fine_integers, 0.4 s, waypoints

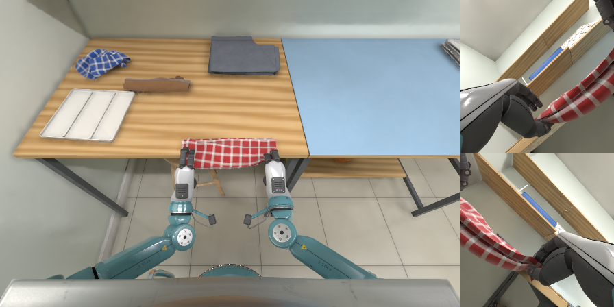R 470 -115 788, 84 0 -54, 54 0 84, 1, tips 16 39 123, 21 55 125, 4 55 125. L 475 120 787, 94 0 -35, -35 0 -94, 34, tips 15 -23 125, 21 -70 125, 5 -73 125. Base. Head 0 57. Camera 144 0 1332, 54 0 -84, 0 -100 0
47012,-11511,78792,16210,16139,8828,121,1610,3889,12289,2131,5498,12464,359,5521,12472,47473,11956,78715,-14681,14633,-10150,3378,1518,-2279,12452,2109,-7042,12548,450,-7273,12500,0,0,0,-9,9992

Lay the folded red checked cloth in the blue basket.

47019,-11515,78787,16213,16139,8828,35,1672,4775,11981,2068,4755,12163,384,5186,12328,47356,11998,78814,-15120,15066,-9779,2431,1519,-2720,12453,2108,-6698,12547,451,-6746,12499,2,-1,0,-13,9992
